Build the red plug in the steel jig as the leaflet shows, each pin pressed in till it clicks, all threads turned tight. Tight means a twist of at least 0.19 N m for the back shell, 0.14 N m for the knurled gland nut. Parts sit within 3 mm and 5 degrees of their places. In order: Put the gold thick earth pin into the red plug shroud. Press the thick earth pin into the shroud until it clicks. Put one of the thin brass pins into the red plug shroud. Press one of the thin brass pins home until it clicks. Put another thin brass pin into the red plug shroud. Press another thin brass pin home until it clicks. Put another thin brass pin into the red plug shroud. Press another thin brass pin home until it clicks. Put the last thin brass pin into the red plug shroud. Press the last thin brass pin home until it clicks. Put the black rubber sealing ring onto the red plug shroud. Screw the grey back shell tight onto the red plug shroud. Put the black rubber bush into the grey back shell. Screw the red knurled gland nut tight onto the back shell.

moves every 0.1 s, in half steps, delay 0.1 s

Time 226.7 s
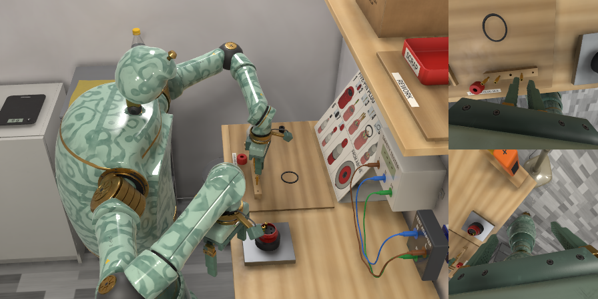C539 R495733437500600500446500416110e449702388 L522784568499600500470500405018e498715635

L500506500
hold
hold
hold
L501488476500486500496
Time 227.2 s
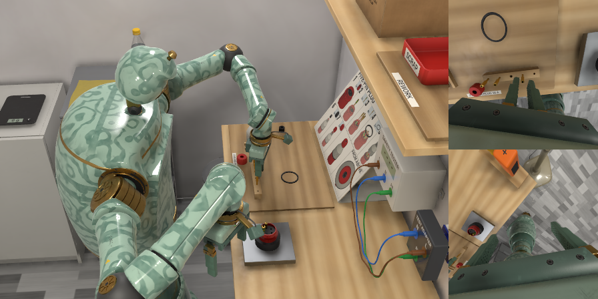C539 R496733437500600500446500416110e449702388 L522786568499600500470500404018e499715634

L501478449500474500500
L503478428501470498500
L503482414500470500500
L504486408500470500500
L503488407500468500500
